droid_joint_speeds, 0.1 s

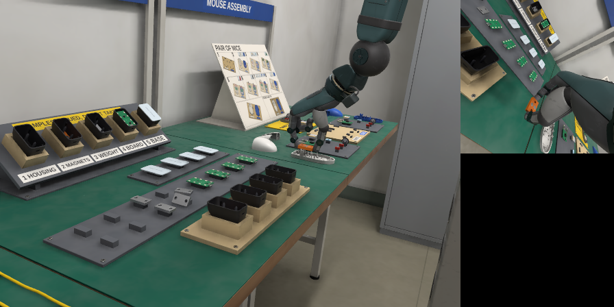R joints 107 44 128 -31 -21, -74 -447 77, -23 0 -97, 0 -100 0, 18, tips 15 23 125, 15 67 126, 7 44 65. Torso joints 730. Base. Camera 841 -167 310, -86 -44 -28, -48 88 8

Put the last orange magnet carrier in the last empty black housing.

[-0.05, -0.01, 0.02, -0.02, 0.02, 0.97, 0.000, 0.000, 0.000, 0.000, 0.000, 0.000, 0.000, 0.000, 0.000, 0.000, 0.084, 0.000, 0.00]
